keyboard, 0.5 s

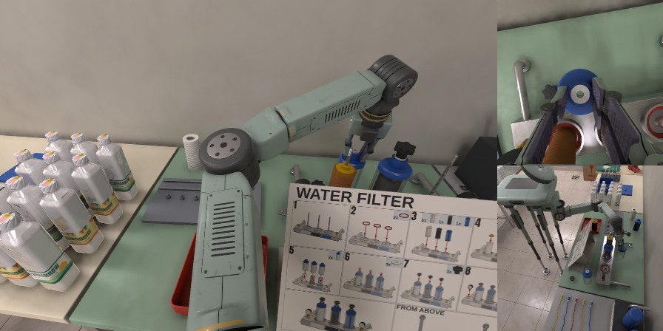R 309 375 558, 10 94 33, 96 0 -29, 33. Base. Camera 545, 0 61 79, 100 0 0

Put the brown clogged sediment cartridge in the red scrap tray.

> r5 z11
